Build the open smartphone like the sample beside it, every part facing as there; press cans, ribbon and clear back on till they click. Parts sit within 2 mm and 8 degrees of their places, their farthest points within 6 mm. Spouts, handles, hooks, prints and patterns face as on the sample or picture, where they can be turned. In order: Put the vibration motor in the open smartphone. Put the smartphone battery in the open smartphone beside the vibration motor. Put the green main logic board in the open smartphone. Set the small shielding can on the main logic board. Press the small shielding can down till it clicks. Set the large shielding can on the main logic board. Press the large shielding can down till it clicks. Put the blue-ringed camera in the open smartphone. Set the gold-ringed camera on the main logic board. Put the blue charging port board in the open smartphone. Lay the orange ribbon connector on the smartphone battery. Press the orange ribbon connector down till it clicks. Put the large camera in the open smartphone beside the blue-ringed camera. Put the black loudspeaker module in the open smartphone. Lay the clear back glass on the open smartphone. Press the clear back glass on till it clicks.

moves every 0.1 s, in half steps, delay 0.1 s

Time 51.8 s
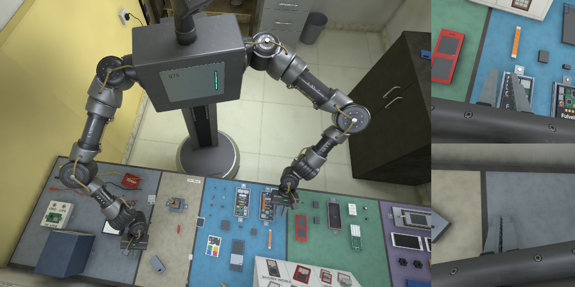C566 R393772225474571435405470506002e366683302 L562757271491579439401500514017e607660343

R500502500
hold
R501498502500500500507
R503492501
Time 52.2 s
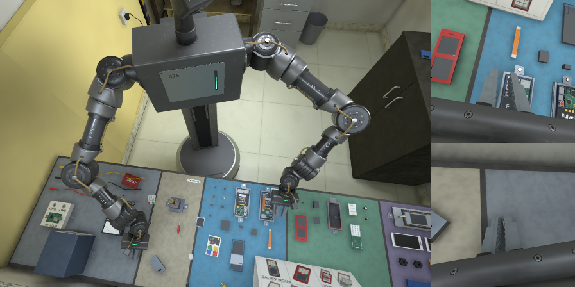C566 R393773225473571435405469506008e367684302 L562757271491579439401500514017e607660343

R504488500500500496507
R502484499499500489500
R500484500499500485500
R498484501498500481500
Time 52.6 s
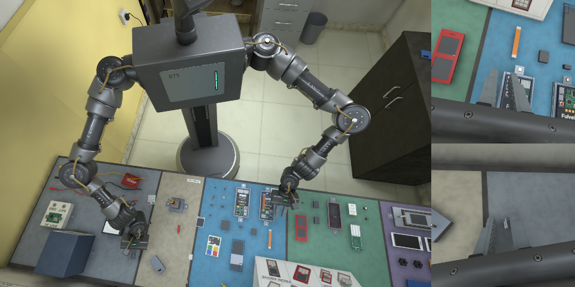C566 R394771225476571435404472505022e365683302 L562757271491579439401500514017e607660343

R501482502498500477500
R502486508498500477500
R501490511499500479500
R502496513499500483500
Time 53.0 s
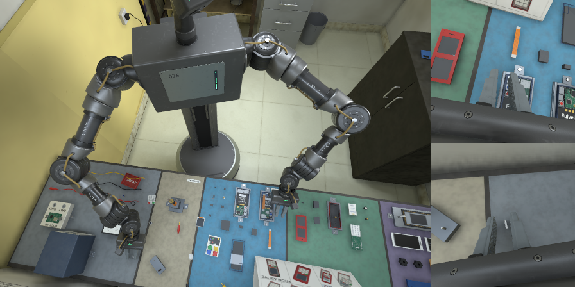C566 R394768226486573434401486506022e359680305 L562757271491579439401500514017e607660343

R502496513499500485500
R503498512498500487500
R501498506499500489500
R500500504
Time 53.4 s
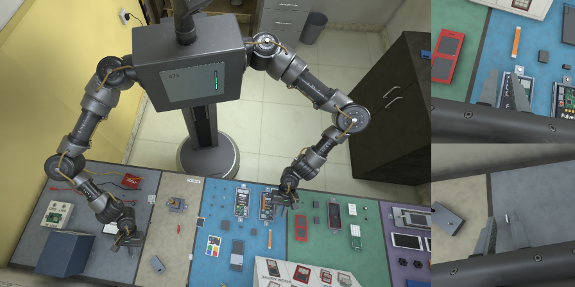C566 R394767228494574433400497506022e354680308 L562757271491579439401500514017e607660343

hold
hold
hold
R499504489
R498510481
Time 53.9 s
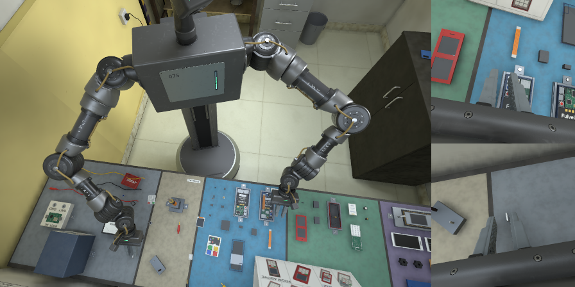C566 R394767229496574433400500506022e353680309 L562757271491579439401500514017e607660343

R499516479
R499520483
R499520489
R501516497
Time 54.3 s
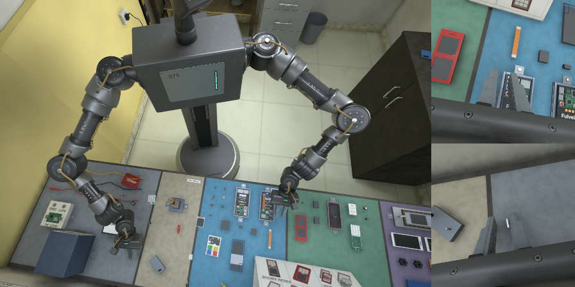C566 R394770225496574433400500506022e356681307 L562757271491579439401500514017e607660343

R505510502
R509504500
R513500498
R511496499
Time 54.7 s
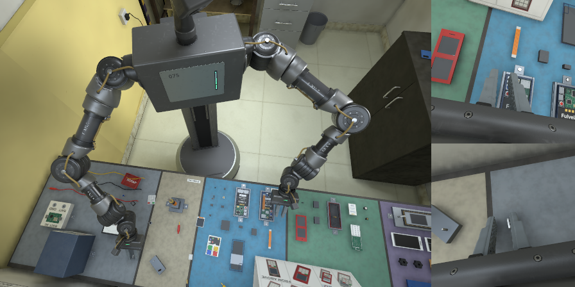C566 R395773225496574433400500506022e358683307 L562757271492579439401500514017e607660343

R506486504
R498476510
R490476516
R485482520
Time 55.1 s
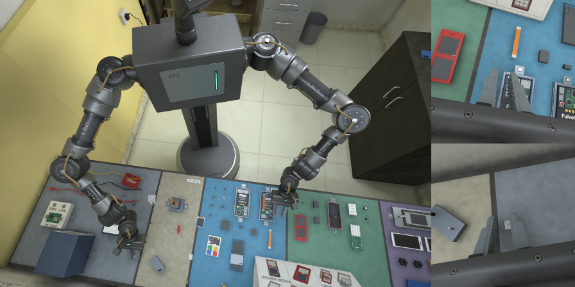C566 R396770225496574433400500506022e357682307 L562757271491579439401500514017e607660343

R491490513
hold
hold
hold
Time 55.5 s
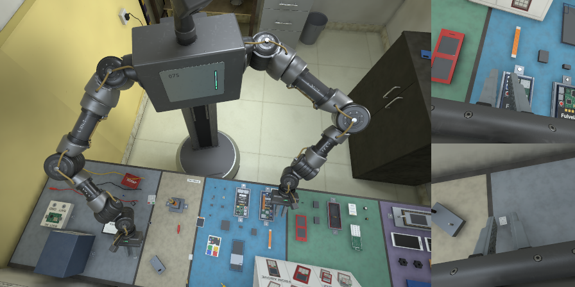C566 R394768228496574433400500506022e353680308 L562757271492579439401500514017e607660343

R501512493
R502522486
R504528485
R503524488
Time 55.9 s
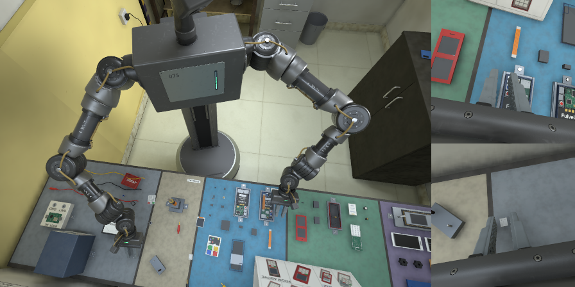C566 R394770227496574433400500506022e355681308 L562757271492579439401500514017e607660343

R504520494499498498500
R500512496
hold
hold
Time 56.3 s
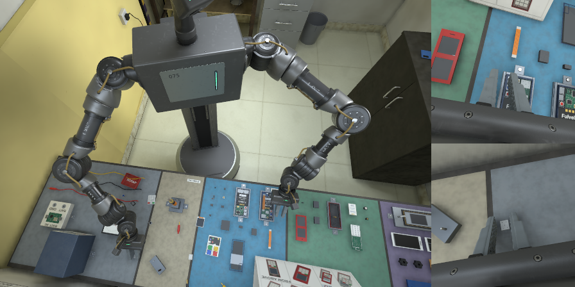C566 R395774225497574433400500505022e358684307 L562757271491579439401500514017e607660343

hold
R500500500500500500497
hold
hold
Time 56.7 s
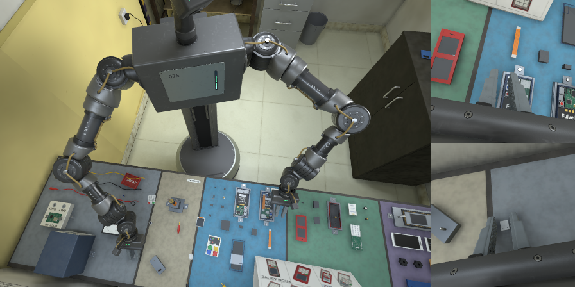C566 R395774225497574433400500505020e358684307 L562757271491579439401500514017e607660343

R500500500500500500497
hold
R501500502500500500497
hold
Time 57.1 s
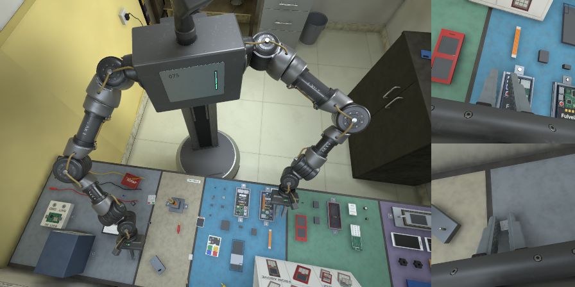C566 R395774225497574433400500505013e358684307 L562757271491579439401500514017e607660343

R500500500500500500497
hold
hold
R500500500500500500496
R500500500500500500509
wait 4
R500492500
R500484500
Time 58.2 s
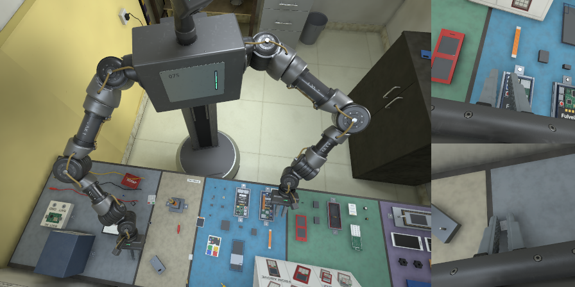C566 R395774225497574433400500505013e358684307 L562757271491579439401500514017e607660343

R506470499500494500500
R518460500500484500500
R539462499500474500500
R562472499500464500500
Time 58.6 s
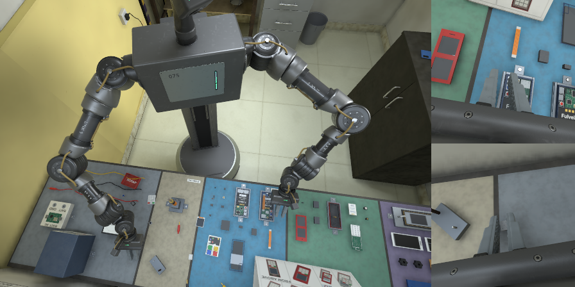C566 R397768225501574433400500498013e356681307 L562757271491579439401500514017e607660343

R576482497500460500500
R581490497500458500500
R583492498500458500500
R582494501500458500500e530490475
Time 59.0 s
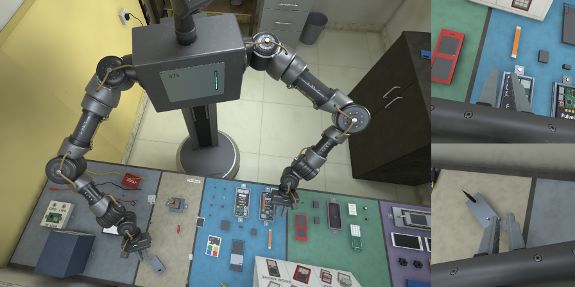C566 R412765224519574436404500471013e357678305 L562757271491579439401500514017e607660343

R584494500500458500500
R586494499500458500500
R590494497500458500500
R590494499500458500500
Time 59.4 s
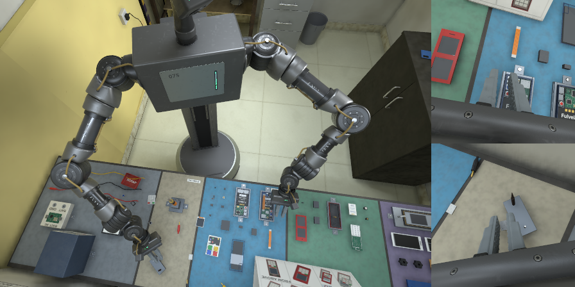C566 R429764224536574444416500445013e364677300 L562757271492579439401500514017e607660343

R595494499500458500500
R599494499500458500500
R606494500502458499500
R611492505500460500500
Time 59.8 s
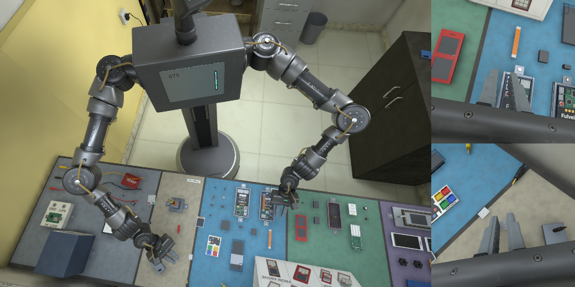C566 R448763224551574457436500423013e376676294 L562757271492579439401500514017e607660343

R617494517500460500500
R614498534500464500500
R605498554500466500500
R596500571500470500500
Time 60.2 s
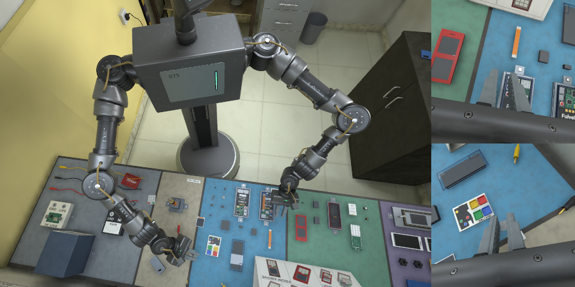C566 R471762229561574472458500409013e392676290 L562757271491579439401500514017e607660343

R588502582500474500500
R585504590500476500500
R583504589500480500500
R583504589502484499500
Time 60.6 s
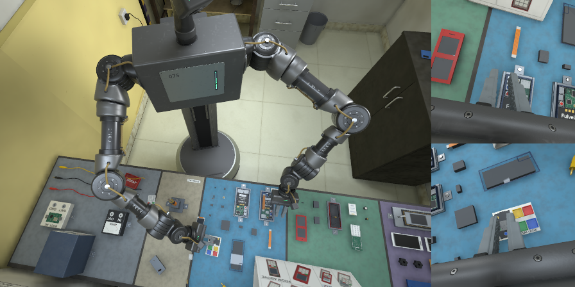C566 R488762245565574483475500403013e400676289 L562757271492579439401500514017e607660343

R582504587502488499500
R580504588500490500500
R583504589500492500500
R582506587500494500500
